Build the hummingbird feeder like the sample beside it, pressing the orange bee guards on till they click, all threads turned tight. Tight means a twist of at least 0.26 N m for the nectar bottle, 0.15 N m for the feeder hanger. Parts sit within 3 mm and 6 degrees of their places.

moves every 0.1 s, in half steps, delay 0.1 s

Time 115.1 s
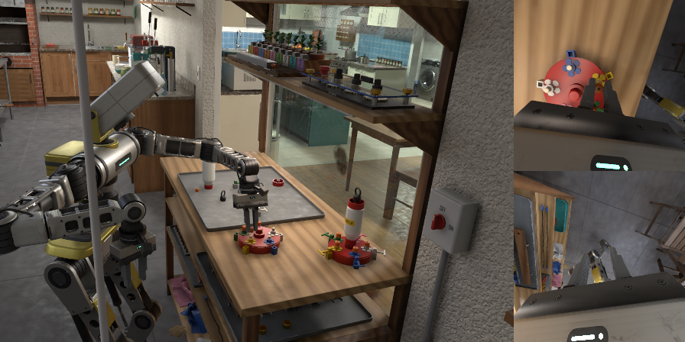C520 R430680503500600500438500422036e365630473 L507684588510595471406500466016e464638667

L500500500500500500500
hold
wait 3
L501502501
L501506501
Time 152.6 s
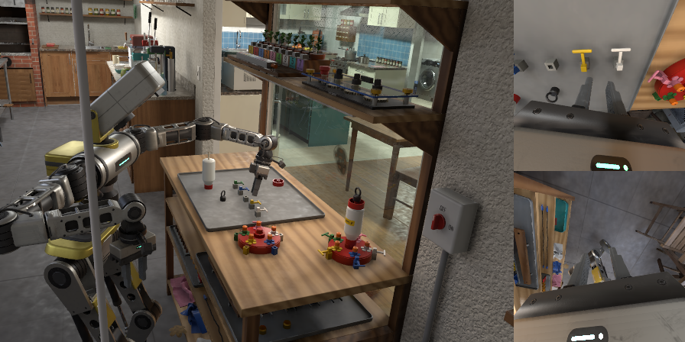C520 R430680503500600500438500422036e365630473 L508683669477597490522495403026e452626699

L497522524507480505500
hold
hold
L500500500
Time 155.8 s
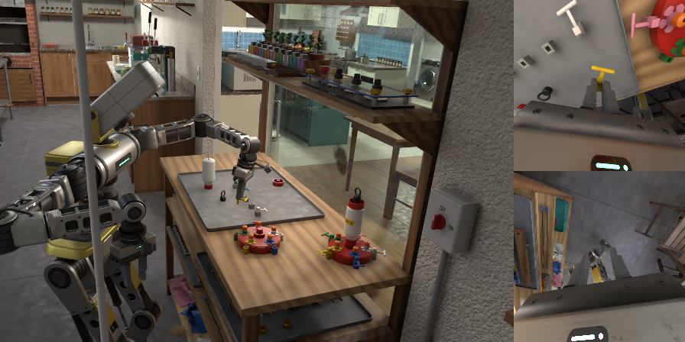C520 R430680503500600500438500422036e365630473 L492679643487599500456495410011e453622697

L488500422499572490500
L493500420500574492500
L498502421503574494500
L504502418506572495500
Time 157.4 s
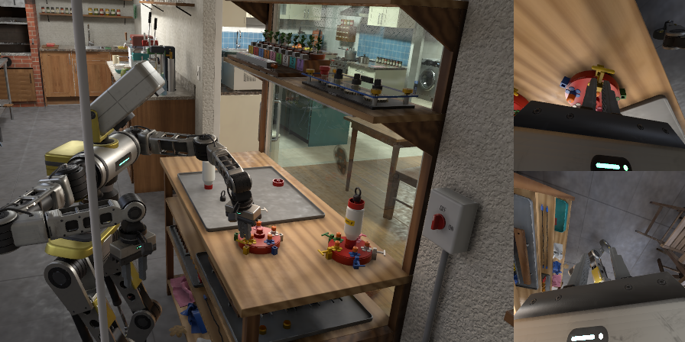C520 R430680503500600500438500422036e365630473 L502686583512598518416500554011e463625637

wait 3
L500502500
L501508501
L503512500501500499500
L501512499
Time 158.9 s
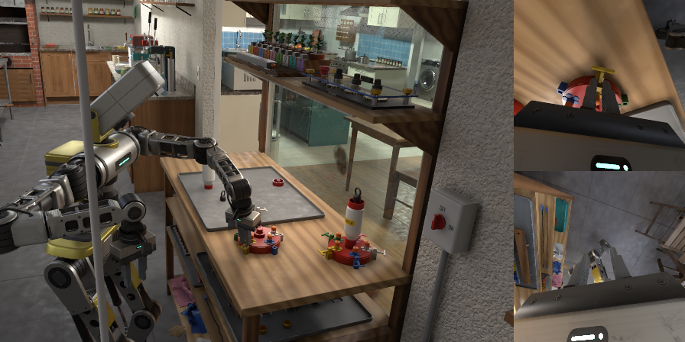C520 R430680503500600500438500422036e365630473 L502693583512597519416500554011e462629636

L500510500
L500506500
hold
hold
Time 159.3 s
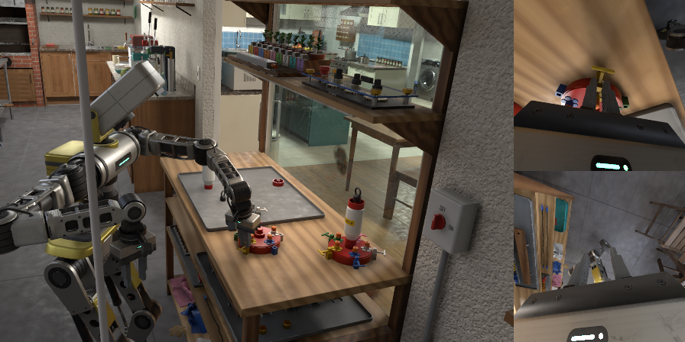C520 R430680503500600500438500422036e365630473 L502694583512597519416500554011e462630636

L500500500500500500512
hold
hold
hold
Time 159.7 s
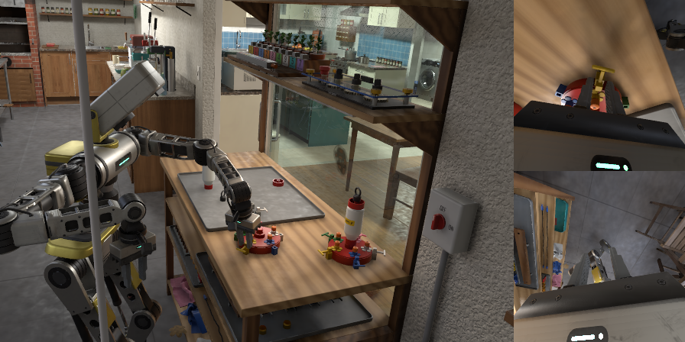C520 R430680503500600500438500422036e365630473 L502694583512597519416500554023e462630636

L500466506500504500500
L501432516500506500500
L509422551500514500500
L514436590500522500503
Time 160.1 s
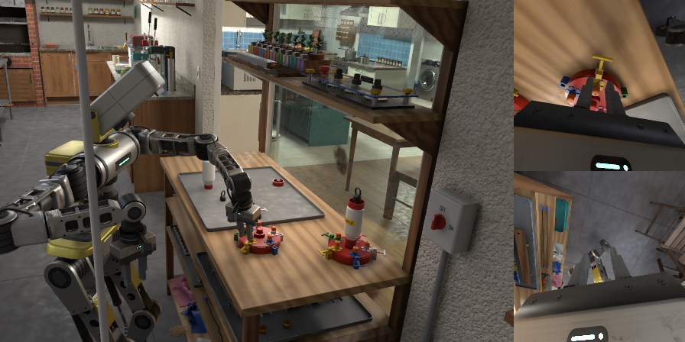C520 R430680503500600500438500422036e365630473 L503683588514597518419501559023e464623643

L518456618499528501500
L518474627500532500500
L519490628501536499500
L519500628501536499500
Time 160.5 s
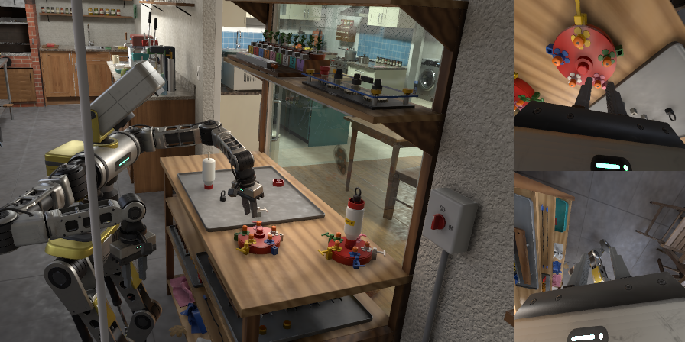C520 R430680503500600500438500422036e365630473 L507676614518597514435501576026e463618670

L519510631503536500500
L519516631503534500500
L518522627501532499500
L517530620503528497500
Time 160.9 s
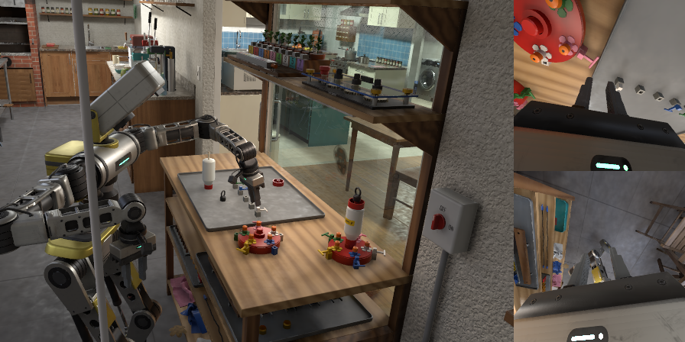C520 R430680503500600500438500422036e365630473 L511679642522597510456501590026e455621693

L514538593503520497500e466512555
L508538560501512499500
L504524529
hold
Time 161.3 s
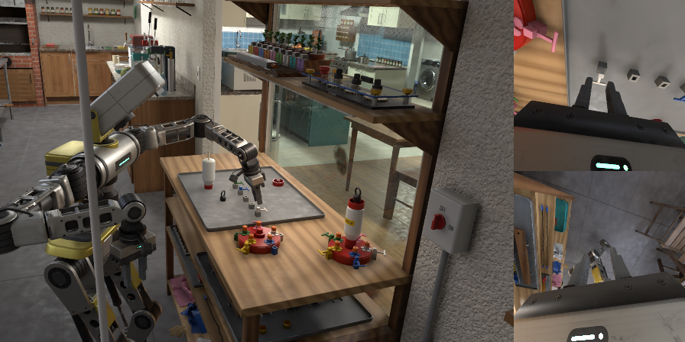C520 R430680503500600500438500422036e365630473 L513686656524597508466501594026e450623702

hold
hold
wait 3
L503524497
L506544497
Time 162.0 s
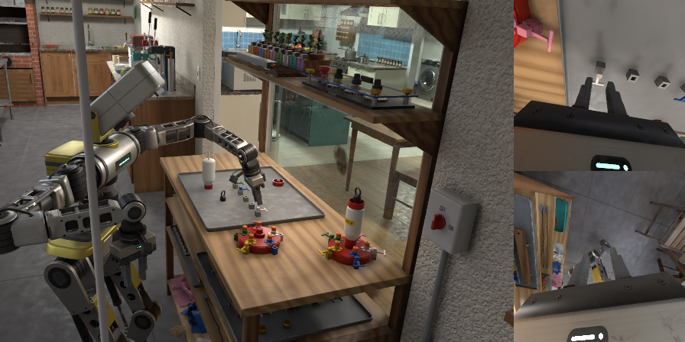C520 R430680503500600500438500422036e365630473 L513687656525597508466500594026e450624702

L504540499
L501520499
L500506500
hold
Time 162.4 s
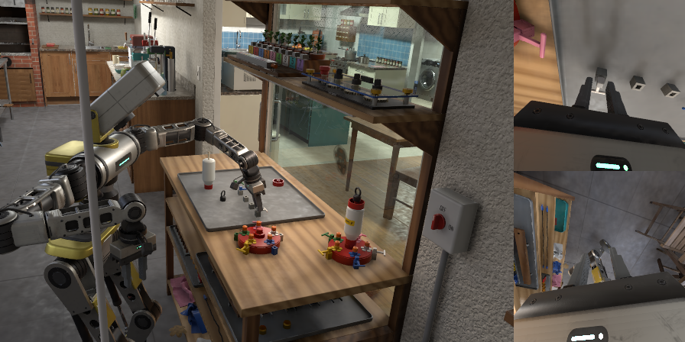C520 R430680503500600500438500422036e365630473 L514694656524597508466500594026e451626701

L500500500500500500474
hold
hold
hold
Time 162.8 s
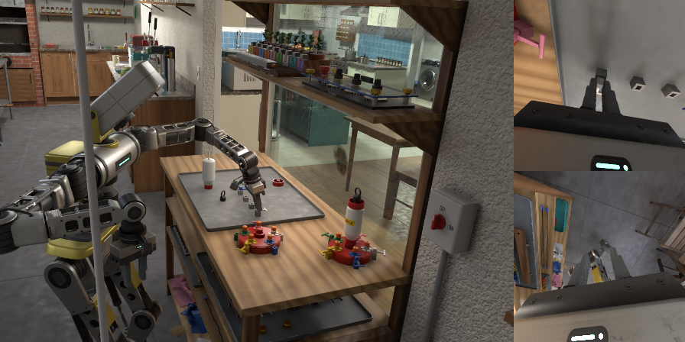C520 R430680503500600500438500422036e365630473 L514694656524597509466500594011e451627701

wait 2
L500478500
L500456500
L502440493
L508442479
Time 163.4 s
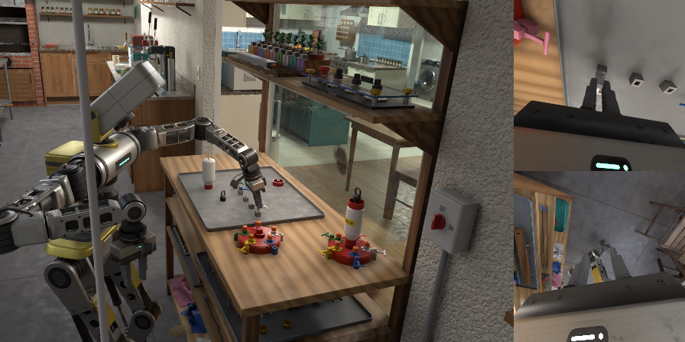C520 R430680503500600500438500422036e365630473 L514688656524597508466500594011e450624701

L529452439501498499500
L546468399
L556484377503498497500
L556498374502498496500
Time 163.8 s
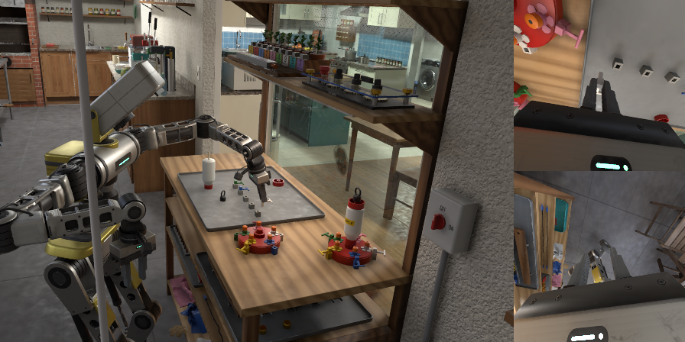C520 R430680503500600500438500422036e365630473 L521679640525596509465500594011e460621684

L556510377500498494500
L553520382500500494500
L541534409502500496500
L527542443
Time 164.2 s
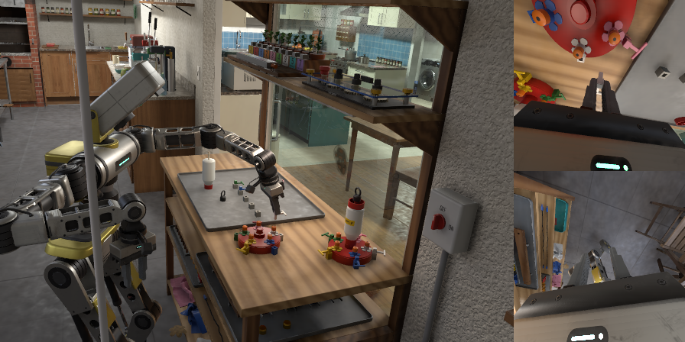C520 R430680503500600500438500422036e365630473 L531680617527596511464500593011e465624662

L514530477500500497500
hold
L500502500
hold
